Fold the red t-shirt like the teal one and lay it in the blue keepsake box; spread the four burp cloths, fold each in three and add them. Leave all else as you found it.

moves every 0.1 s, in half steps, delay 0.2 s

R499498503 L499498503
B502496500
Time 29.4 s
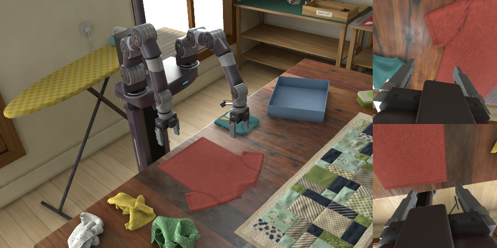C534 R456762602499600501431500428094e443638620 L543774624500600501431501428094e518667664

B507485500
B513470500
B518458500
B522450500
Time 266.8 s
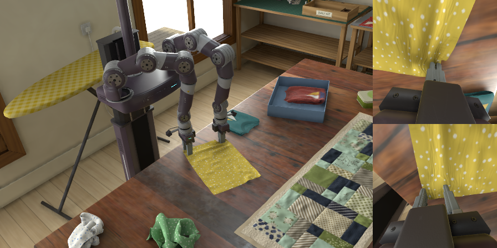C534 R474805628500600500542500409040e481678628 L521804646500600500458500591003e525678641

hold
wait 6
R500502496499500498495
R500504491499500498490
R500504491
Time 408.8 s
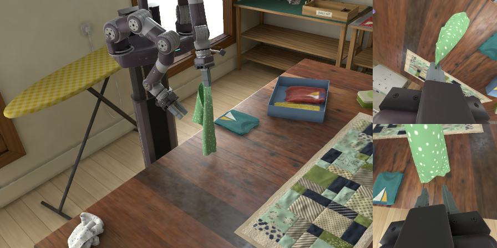C534 R474755639566564461449500414034e465658645 L507703619507592463550529581002e495594681

L499498498476514486500
L498498501478514486500
L500498500478514486500
L500498500478514486500
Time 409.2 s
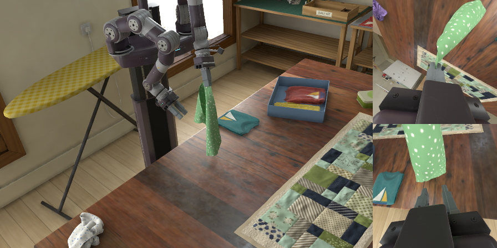C534 R474755639566565461449500414034e465658645 L507703618510584447561537570002e494595683

L500498500478512486500
L500498500478512486500
L499498498477512484500
L499498498477512484500e503520488
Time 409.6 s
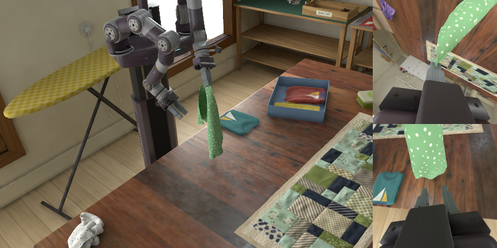C534 R474755639566565461449500414034e465658645 L507703618513575435570539559002e494597683

L500498500479510483500
L500498500478510481500
L500498500478510481500
L498498501478510481500
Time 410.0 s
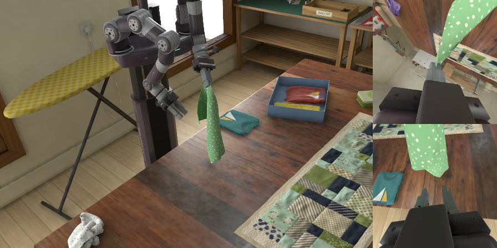C534 R474755639566565461449500414034e465658645 L508703617515561422580538546002e495603680

L498498501478508481500
L499498498479506483500
L500498500486504489500
hold
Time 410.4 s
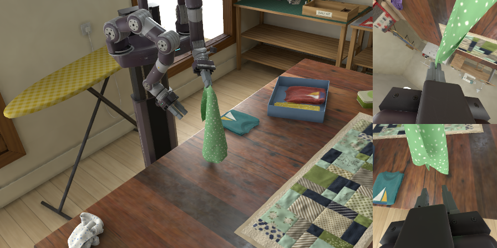C534 R474755639566565461449500414034e465658645 L508703617517546413588533535002e495610678

hold
hold
hold
hold
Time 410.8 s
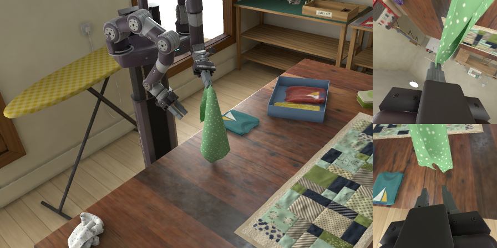C534 R474755639566565461449500414034e465658645 L508703617518542411589532533002e496611677

hold
hold
hold
hold
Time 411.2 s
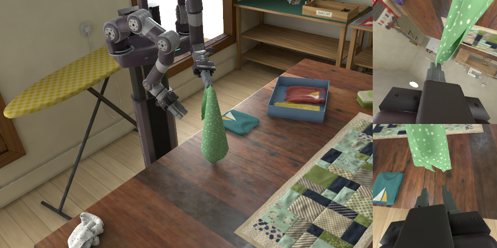C534 R474755639566565461449500414034e465658645 L508703617518542411589532533002e496611677

hold
hold
hold
hold
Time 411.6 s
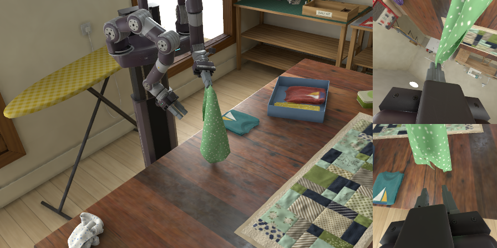C534 R474755639566565461449500414034e465658645 L508703617518542411589532533002e496611677

hold
hold
hold
hold
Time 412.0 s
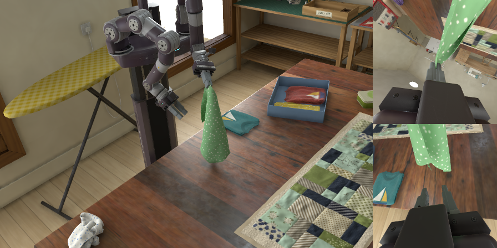C534 R474755639566565461449500414034e465658645 L508703617518542411589532533002e496611677

hold
hold
hold
hold
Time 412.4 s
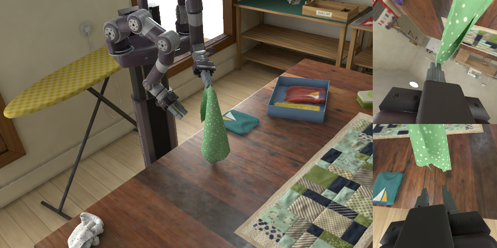C534 R474755639566565461449500414034e465658645 L508703617518542411589532533002e496611677

hold
hold
hold
hold
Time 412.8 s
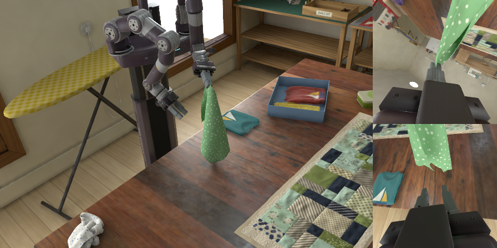C534 R474755639566565461449500414034e465658645 L508703617518542411589532533002e496611677

hold
hold
hold
hold
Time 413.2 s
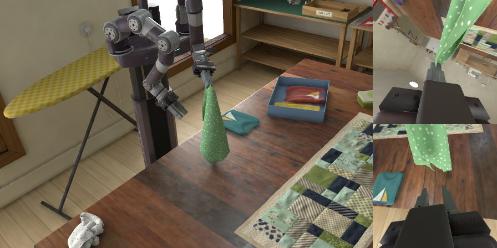C534 R474755639566565461449500414034e465658645 L508703617518542411589532533002e496611677

hold
hold
hold
hold
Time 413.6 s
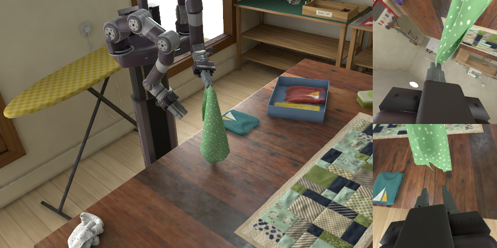C534 R474755639566565461449500414034e465658645 L508703617518542411589532533002e496611677

hold
hold
hold
hold
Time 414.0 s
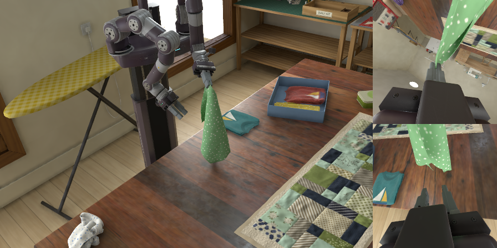C534 R474755639566565461449500414034e465658645 L508703617518542411589532533002e496611677

hold
hold
hold
hold
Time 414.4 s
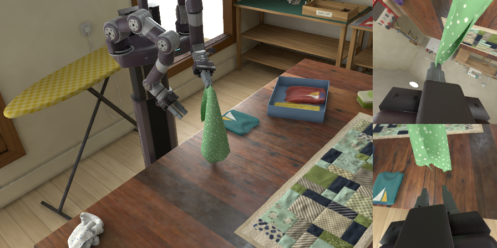C534 R474755639566565461449500414034e465658645 L508703617518542411589532533002e496611677

hold
hold
hold
hold
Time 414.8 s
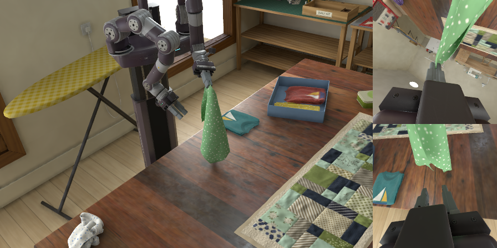C534 R474755639566565461449500414034e465658645 L508703617518542411589532533002e496611677

hold
hold
R504498494500488496500
R511498484500474491500
R512496477500468489500
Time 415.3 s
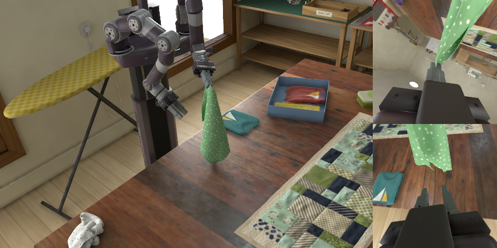C534 R474755639566564462450500414034e463658642 L508703617518542411589532533002e496611677

R510494478501468488500
R510494483501468488500
R511494484499466487500
R511494484499466487500
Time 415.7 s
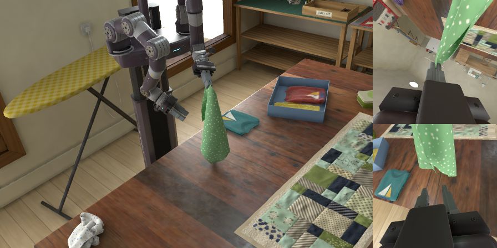C534 R477755635578559477469504405034e449658625 L508703616517542411589532533002e496611677

R510494483500466489500
R509496481501468488500
R509496481501468488500
R508496483500468491500
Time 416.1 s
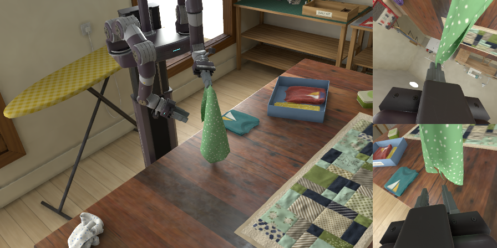C534 R480754631586552497493505400034e437657616 L508703617517542411589532533002e496611677

R510494483500468491500
R511494484500468489500
R508494483500468489500
R508496483500468489500
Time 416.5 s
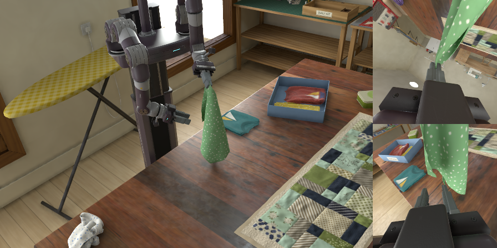C534 R482753627588545517516506401034e432659612 L508703616518542411589532533002e496611677

R508496483500468489500
R509496485500468489500
R507494486501468488500
R506494484501468488500
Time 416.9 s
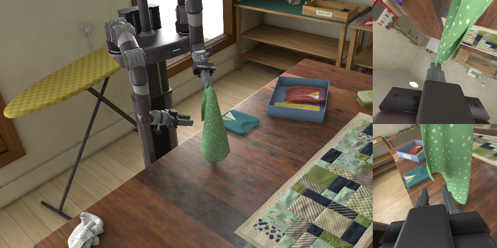C534 R484753624585538535536504407034e431662610 L508703616518542411589532533002e496611677

R506496484500472491500
R503498492499482494500
hold
hold
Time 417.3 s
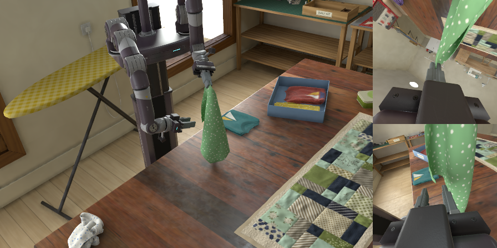C534 R485752619577531555558501419034e431670610 L508703616518542411589532533002e496611677

hold
hold
hold
hold
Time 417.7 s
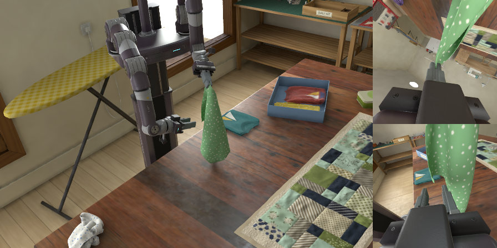C534 R485752620577531556559500419034e430670610 L508703617518542411589532533002e496611677

R515500513500494500497
R529500526502490499500
R534502531501488497500
R531502530501488497500
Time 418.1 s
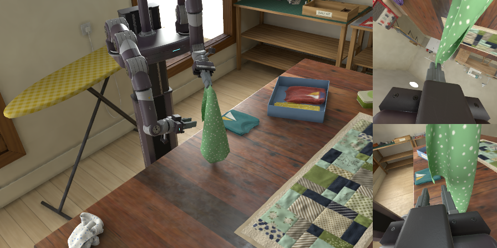C534 R488753622575530559562500422031e433671611 L508703616518542411589532533002e496611677

R527502527503486497500
R525504526503488497500
R523506527
R522506525500498500497
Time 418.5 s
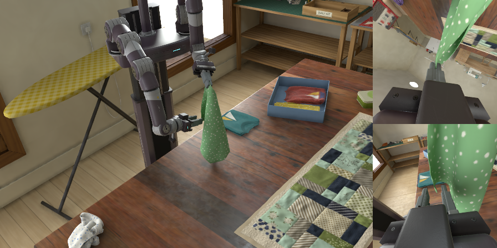C534 R494754627569528567569500428031e438675615 L508703617518542411589532533002e496611677

R521508523
R521508521
R514506518
R510504513
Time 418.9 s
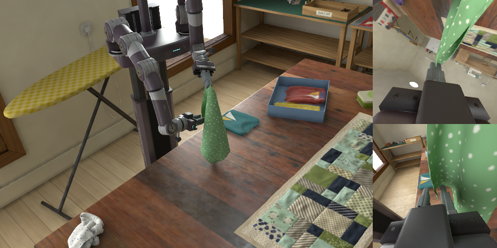C534 R499755632569528567570500429028e442677618 L508703617518542411589532533002e496611677

hold
R502498504
hold
R499498503500500500486
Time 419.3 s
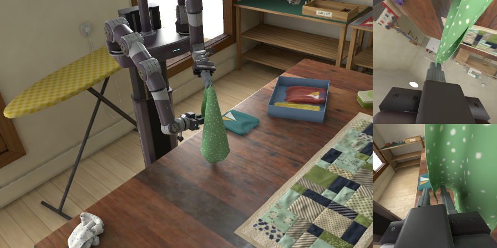C534 R501756634569528567570500428028e443678619 L508703616518542411589532533002e496611677

hold
R501498502
hold
R501498502499500498486
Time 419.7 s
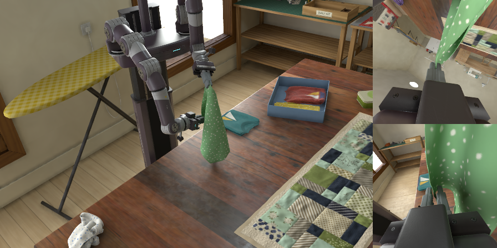C534 R501756634569528567570501428014e444678619 L508703616518542411589532533002e496611677

hold
hold
hold
hold
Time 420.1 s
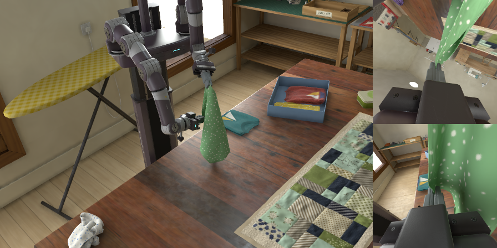C534 R501756634569527567570500428005e444678619 L508703616518542411589532533002e496611677

hold
hold
hold
hold
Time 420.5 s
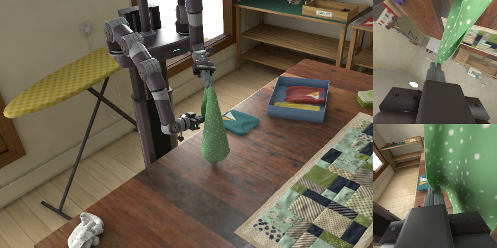C534 R501756634569527567570500428005e444678619 L508703616518542411589532533002e496611677

hold
hold
hold
hold
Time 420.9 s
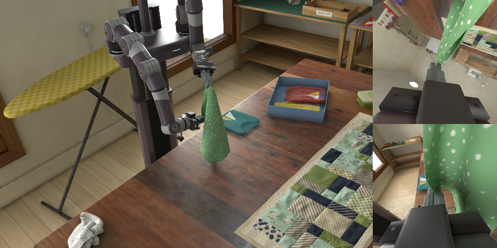C534 R501756634569527567570500428005e444678619 L508703616518542411589532533002e496611677

hold
hold
hold
hold
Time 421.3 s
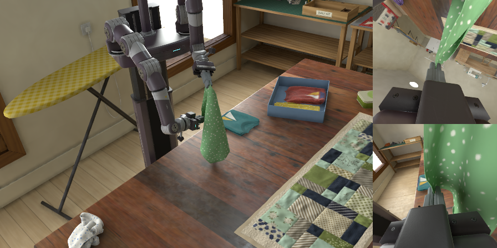C534 R501756634569527567570500428005e444678619 L508703616518542411589532533002e496611677

hold
hold
hold
hold
hold
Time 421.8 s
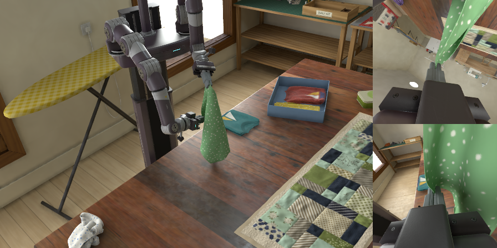C534 R501756634569527567570500428005e444678619 L508703616518542411589532533002e496611677

hold
hold
hold
hold
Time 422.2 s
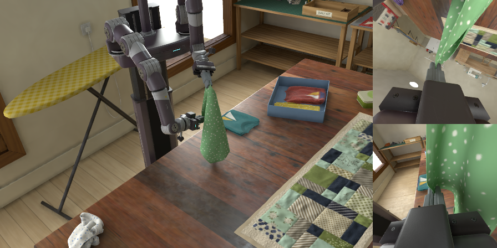C534 R501756634569527567570500428005e444678619 L508703616518542411589532533002e496611677

hold
hold
hold
hold
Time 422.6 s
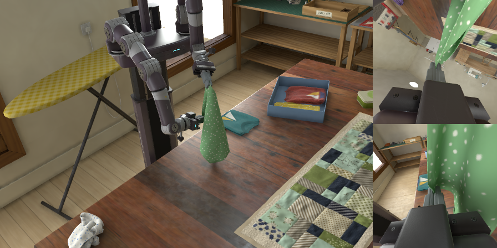C534 R501756634569527567570500428005e444678619 L508703616518542411589532533002e496611677

hold
hold
R494494496491510504500 L500498504502498504500
R489488490483520510500 L502498505503494507500
R484484488479522512500 L502500505504494509500
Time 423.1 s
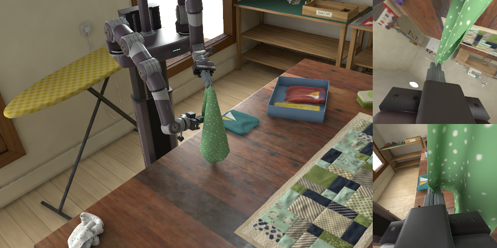C534 R501756634569528566569500428005e444675619 L508703617518543411589532533002e496611677

R484484488481522511500 L502500505505494511500
R484484488480522509500 L502498505503492512500
R484486488478522510500 L502498505503492512500
R484486488479522512500 L503500507505492511500
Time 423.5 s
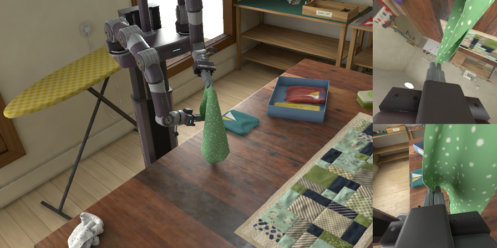C534 R498753630577542549556493418005e443660616 L509704617518547413585537538002e496609678

R485484487481524511500 L503500507505492511500
R485484487480524509500 L503500507505492511500
R483484486480522509500 L504498505503492512500
R483484486481522511500 L504498505503492512500
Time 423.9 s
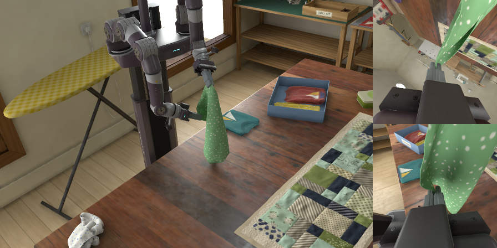C534 R495750627580554528543484411005e444649617 L510704618520551416579543544002e495607679

R483482486481524511500 L503498507505492511500
R483482486478524510500 L503500507505492511500
R483482486478524510500 L503500507503492512500
R483484486478524510500 L502498505503492512500
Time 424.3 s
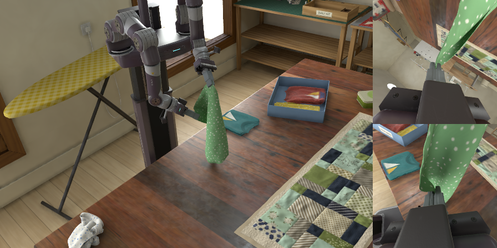C534 R491747624578562506529473408005e445641621 L511704619520555419573547550002e496605680

R483484486481524511500 L502498505505492511500
R480482485481524511500e523476522 L502500505505492511500e502494504
R480480485478524510500 L503498507502494510500
R480480485478524510500 L503498507503494512500
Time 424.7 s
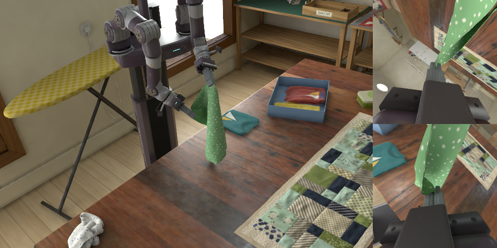C534 R487744620572567484516461409005e448635626 L511704620520559422566551555002e496603681

R481482487478524510500 L503500507505492511500
R483480486478524510500 L502500505505492511500
R481480487481522511500 L502500505505492511500
R484476489490514513500 L501500506509488516500
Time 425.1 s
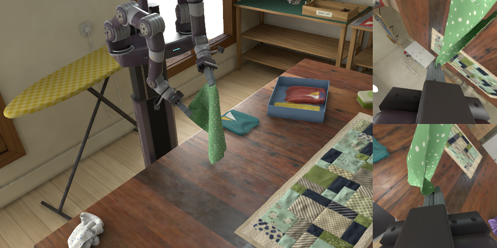C534 R483740617563568462505448415005e454632633 L512704621519563424558555560002e497601682

R486476493501504517500 L501502508513486520500
R489474494508498518500 L501502508515484519500
R486474493509498520500 L501502508518482520500
R487474495509498520500 L500502509520482520500
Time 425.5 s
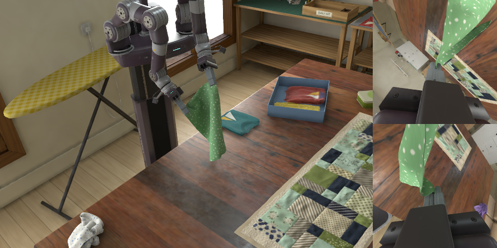C534 R480736615552573455505444417005e454623636 L513705622517570431546556569002e497599683

R487476495511496519500 L500502511519482518500
R488476497511496519500 L502502510516482517500
R487474495510496517500 L502504510517482519500
R487474495510496517500 L501504508519480518500
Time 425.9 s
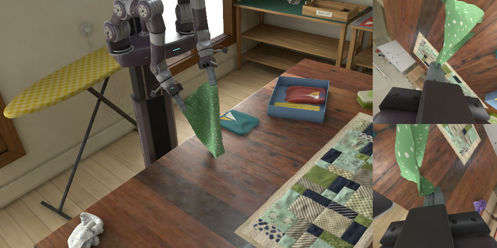C534 R477731613542582462515452413005e450612638 L514706624515581443529551581002e497596684

R487474495511496519500 L501502508518480516500
R487476495513496518500 L500504509517480514500
R487474495512494517500 L502502510517480514500
R487476495512494517500 L502502510520478515500
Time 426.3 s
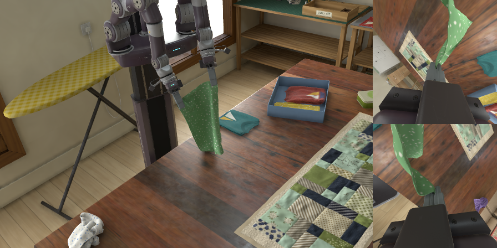C534 R475726612531590469523461411005e446604639 L514707625512589456511543590002e498595682

R487476495513496518500 L500504511520478515500
R487476495514496518500 L502504510519478513500
R487474495514494516500 L501504508518478512500
R487474495514494516500 L502504510520478511500
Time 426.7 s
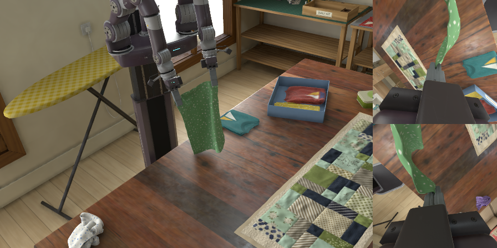C534 R472721611521595479530473409005e443599640 L515708627508595470492530595002e499595680

R485476496514494516500 L501502508519478509500
R485476496514496516500 L500502511519478509500
R487474495514496516500 L500504511519478509500
R487476495515494515500 L502504510521476508500
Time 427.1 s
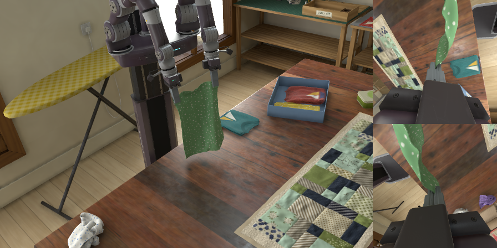C534 R469716609510599489537486408005e440597640 L516709628505599485475516596002e501597676

R488478497515494513500 L501502508519478507500
R493484499 L500502504513486505500
R496494502503500503500
R497498503
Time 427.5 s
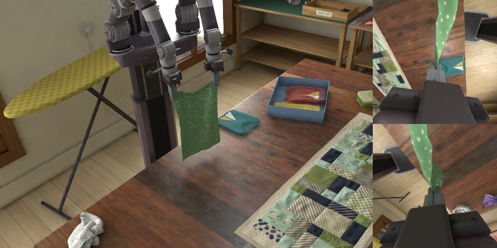C534 R467711608501600499541499409005e440596639 L516709630500600499460501592002e502599673

hold
hold
L499498503
hold
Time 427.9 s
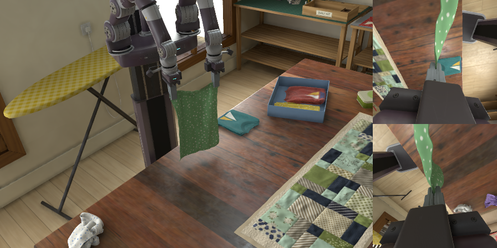C534 R467711608500600500541500409005e440596639 L516709630500600500459500591002e502599673

hold
hold
hold
hold
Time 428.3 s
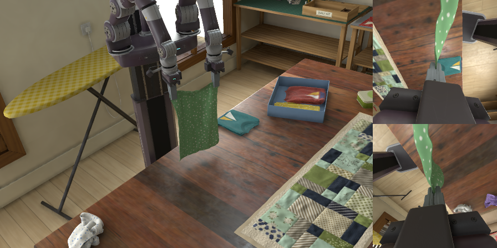C534 R467711608500600500541500409005e440596639 L516709630500600500459500591002e502599673

hold
hold
hold
hold
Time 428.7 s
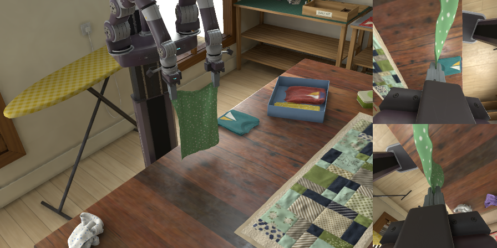C534 R467711608500600500541500409005e440596639 L516709630500600500459500591002e502599673

hold
hold
R499498503499500503500
R499502503497500508500 L499500503501500497500
